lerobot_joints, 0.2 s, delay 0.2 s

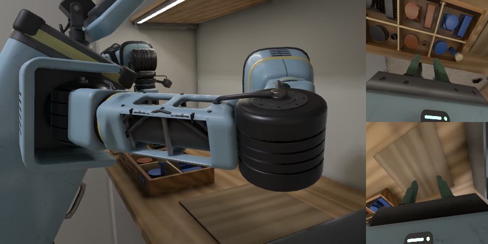R joints 114 68 -70 118 94 -104 71, 441 -341 140, 0 0 -100, -35 -94 0, 48. L joints 143 26 -92 127 -70 84 93, 337 62 172, 0 -1 -100, -13 -99 1, 36. Torso joints 352. Base. Camera -32 -761 358, 51 84 -19, 85 -53 -4
{"right_j1.pos": 113.8, "right_j2.pos": 67.7, "right_j3.pos": -69.5, "right_j4.pos": 117.6, "right_j5.pos": 93.9, "right_j6.pos": -103.6, "right_j7.pos": 70.6, "right_grip.pos": 44, "left_j1.pos": 142.8, "left_j2.pos": 25.9, "left_j3.pos": -91.5, "left_j4.pos": 127.4, "left_j5.pos": -69.7, "left_j6.pos": 84.2, "left_j7.pos": 93.1, "left_grip.pos": 32, "t1.pos": 351.8, "forward.pos": 0.0, "left.pos": 0.0, "turn_left.pos": 0.0}

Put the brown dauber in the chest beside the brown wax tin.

{"right_j1.pos": 114.0, "right_j2.pos": 67.7, "right_j3.pos": -69.4, "right_j4.pos": 117.7, "right_j5.pos": 94.1, "right_j6.pos": -103.8, "right_j7.pos": 70.6, "right_grip.pos": 44, "left_j1.pos": 142.6, "left_j2.pos": 44.8, "left_j3.pos": -93.1, "left_j4.pos": 134.6, "left_j5.pos": -70.7, "left_j6.pos": 87.8, "left_j7.pos": 81.9, "left_grip.pos": 32, "t1.pos": 350.4, "forward.pos": 0.0, "left.pos": 0.2, "turn_left.pos": 0.0}
